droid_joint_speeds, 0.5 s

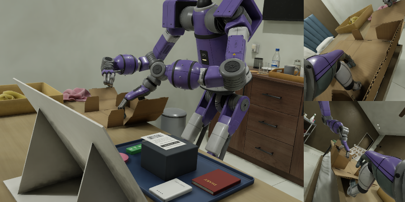R joints 21 37 5 91 107 -69 -81, 435 -230 66, 25 52 -81, 35 73 58, 27, tips 17 18 107, 16 75 108, 7 43 74, -10 40 66. L joints 63 36 -68 106 29 -59 37, 473 45 17, 0 0 -100, -86 51 0, 56, tips 15 -14 124, 21 -83 125, 4 -86 125, -12 -88 121. Torso joints 460. Base. Camera 1156 1148 417, -56 -79 -25, -82 57 4

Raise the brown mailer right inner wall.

[0.26, -0.02, -0.27, 0.36, -0.30, 0.23, 0.59, 0.73, 0.000, 0.000, 0.000, 0.000, 0.000, 0.000, 0.000, 0.000, 0.000, 0.000, 0.000, 0.000, 0.00, 0.00, 0.00, 0.00, 0.00, 0.00, 0.00, 0.33, 0.000, 0.000, 0.000, 0.000, 0.000, 0.000, 0.000, 0.000, 0.000, 0.000, 0.000, 0.000, 0.000, 0.000, 0.000, 0.000]
